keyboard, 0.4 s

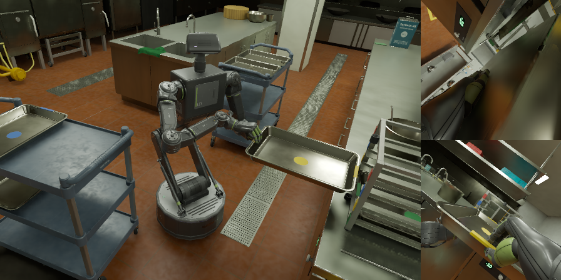R 305 796 1245, 62 76 -18, 73 -65 -21, 0, tips 16 38 122, 21 50 125, 5 48 124, -12 46 121, -27 49 109. L 480 782 1189, 7 -90 -44, -16 -45 88, 28, tips 50 -105 74, 27 -143 97, 4 -153 102, -18 -145 97, -40 -124 84. Base. Camera 1762, 4 55 84, 100 -7 0

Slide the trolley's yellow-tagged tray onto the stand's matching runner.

R> d6 r1 s5 L> d6 r1 s5 x2 thumb 1 1 0
